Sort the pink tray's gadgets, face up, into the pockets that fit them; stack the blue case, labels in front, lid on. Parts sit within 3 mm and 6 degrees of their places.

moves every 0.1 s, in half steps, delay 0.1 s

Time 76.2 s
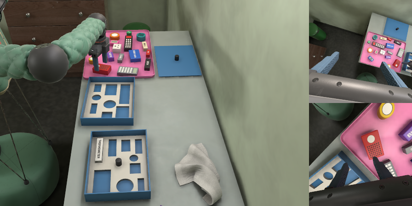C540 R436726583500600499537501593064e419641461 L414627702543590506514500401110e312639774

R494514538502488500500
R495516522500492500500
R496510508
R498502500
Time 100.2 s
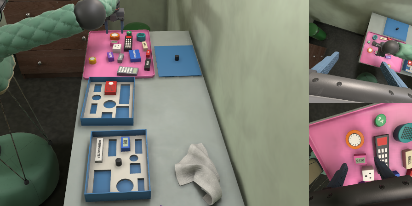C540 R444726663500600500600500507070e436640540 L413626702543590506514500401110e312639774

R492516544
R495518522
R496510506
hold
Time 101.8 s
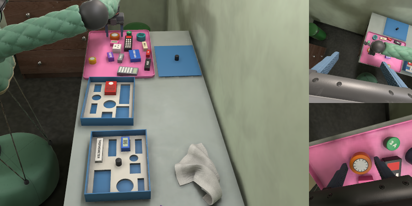C540 R443738674500600500600500507070e436647552 L413626702543590506514500401110e312638774

R498496498500500500460
R498498498500500500460
R500498496500500500460
R500498496500500500490
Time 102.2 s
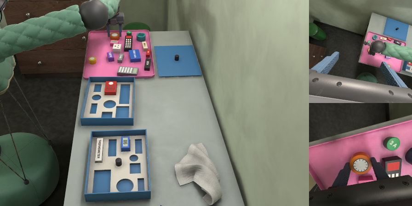C540 R443738674500600500600500507053e436647552 L413626702543590506514500401110e313638774

R498498498500500500490
R498498498500500500490
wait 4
R498484498
R498470498
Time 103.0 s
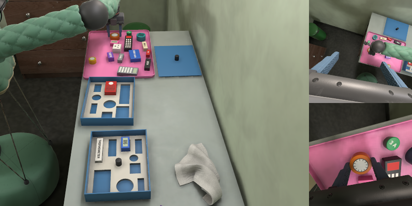C540 R443738674500600500600500507053e436647552 L413626702543590506514500401110e313639774

R498454498
R498446494
R501446472
R506452446
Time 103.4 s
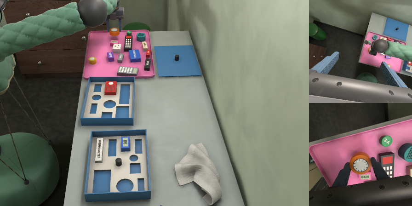C540 R443729673500600500600500507053e435643551 L413626702543590506514500401110e312638774

R510466415e503482432
R511480393
R513488379
R515496371
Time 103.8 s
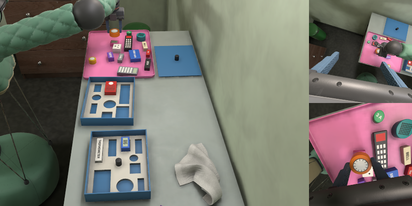C540 R445723654500600500600500507053e436638534 L414626701543590506514500401110e313638774

R515498373e496504394
R515498371e489502390
R513496373e483504391
R515498373
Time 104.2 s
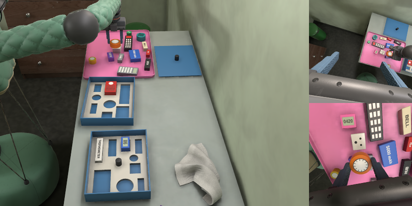C540 R449723626500600500600500507053e434637507 L413626702543590506514500401110e312639774

R517498371
R515496373e470514395
R515496371e464514395
R513496373e460518396
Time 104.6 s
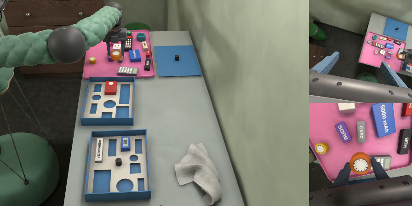C540 R452723598500600500600500507053e427638480 L414626701543590506514500401110e312639774

R513498375e456520402
R515498371e450522402
R515498375e448524408
R517496371e442526406
